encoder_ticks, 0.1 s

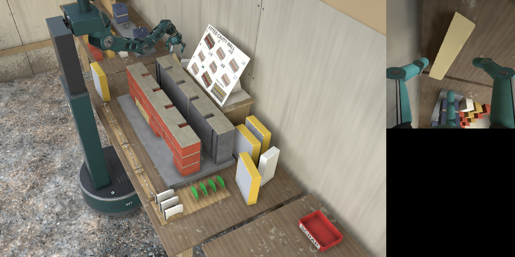R joints -27 52 53 -18 -73 -136, 629 276 905, -4 16 -99, -97 22 8, 100, tips 0 -59 153, 50 29 152, -50 29 153. Torso joints 651. Base. Camera -291 -1757 2245, 34 64 -68, 88 -47 0
1736,2640,2653,1848,1213,500,100,0,-59,153,50,29,152,-50,29,153,651,0,0,2048

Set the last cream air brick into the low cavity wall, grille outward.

1716,2609,2629,1838,1324,529,100,0,-59,153,51,29,152,-50,29,153,651,0,0,2048
